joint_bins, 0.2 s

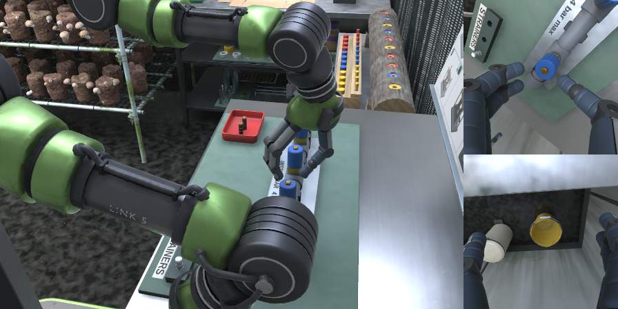R joints 5 45 32 -3 -116 -5, 625 -271 87, 0 0 -100, 100 0 0, 126, tips 0 -75 146, 12 74 147, -12 74 147. L joints -15 42 50 -16 -76 -134, 684 54 155, -27 -14 -95, 83 46 -31, 38, tips 0 28 146, 12 -27 146, -12 -27 147. Torso joints 829. Base. Camera 728 -549 617, -20 79 -58, 98 21 -4

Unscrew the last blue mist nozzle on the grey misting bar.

128 128 128 128 128 128 255 128 128 128 128 128 128 128 128 128 128 127 127 128 130 129 78 128 128 128 128 128 128 128 128 128 128 128 128 128
